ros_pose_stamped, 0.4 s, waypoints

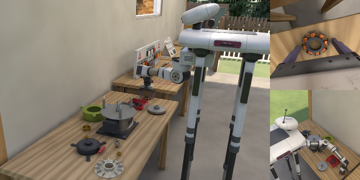R 616 -503 19, 0 -1 -100, -100 -2 0, 110. Base. Camera -17 1576 850, 32 -89 -33, -94 -35 3
pose: {position: {x: 0.6155, y: -0.5027, z: 0.0185}, orientation: {x: 0.712, y: -0.702, z: 0.004, w: 0.006}}
gripper: {position: 0.1100}
base: {forward: 0.0000, left: 0.0000, turn_left: 0.000}

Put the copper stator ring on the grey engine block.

pose: {position: {x: 0.6166, y: -0.5026, z: 0.0174}, orientation: {x: 0.712, y: -0.702, z: 0.004, w: 0.005}}
gripper: {position: 0.0760}
